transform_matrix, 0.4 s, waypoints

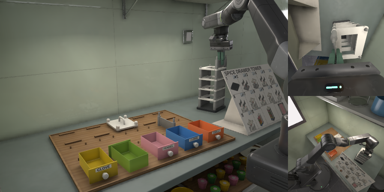R 644 -410 275, 3 -14 -99, 98 18 0, 3. Base. Camera -141 702 410, 79 -57 -24, -59 -80 -3
matrix: -0.181 0.983 0.027 0.644 0.973 0.183 -0.139 -0.410 -0.142 0.001 -0.990 0.275; gripper: 0.003
base: 0.000 0.000 0.000

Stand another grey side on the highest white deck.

matrix: -0.181 0.983 0.026 0.644 0.973 0.183 -0.138 -0.410 -0.140 0.001 -0.990 0.275; gripper: 0.040
